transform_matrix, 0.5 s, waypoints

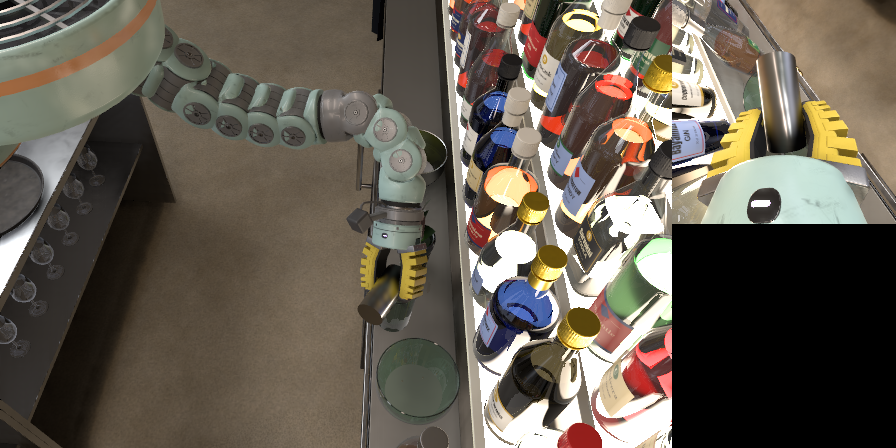R 411 -468 1414, -51 -47 -72, -31 88 -36, 36. Camera 66 -739 2117, 40 46 -79, 76 -65 1
matrix: -0.804 -0.307 -0.509 0.411 -0.040 0.882 -0.470 -0.468 0.593 -0.357 -0.721 1.414; gripper: 0.036

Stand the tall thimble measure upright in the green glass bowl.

matrix: -0.979 0.130 -0.157 0.411 0.184 0.895 -0.407 -0.506 0.087 -0.428 -0.900 1.411; gripper: 0.027
